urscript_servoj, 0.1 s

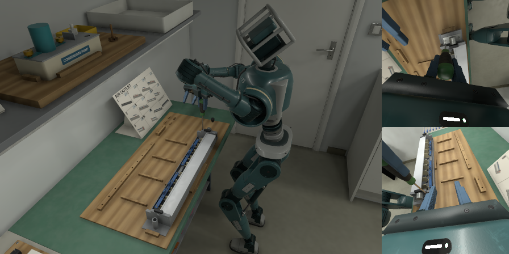R joints 53 42 -56 106 -75 56 -45, 440 -19 1017, 0 87 -50, 100 0 0, 44. L joints 128 21 -116 120 119 -66 147, 330 49 1047, 0 1 -100, -88 47 1, 29. Torso joints 418. Base. Camera -116 1262 1828, 32 -75 -58, -93 -37 -3
servoj([0.9313, 0.7326, -0.9807, 1.8532, -1.3090, 0.9784, -0.7767]) # right
rq_move(152) # right
servoj([2.2416, 0.3600, -2.0189, 2.0916, 2.0688, -1.1538, 2.5626]) # left
rq_move(188) # left
set_torso([0.418])
set_base([0.000, 0.000, 0.0000])

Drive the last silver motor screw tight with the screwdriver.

servoj([2.2359, 0.3352, -2.0109, 2.0841, 2.0700, -1.1472, 2.5799]) # left
rq_move(255) # left
set_base([0.000, 0.000, -0.0001])
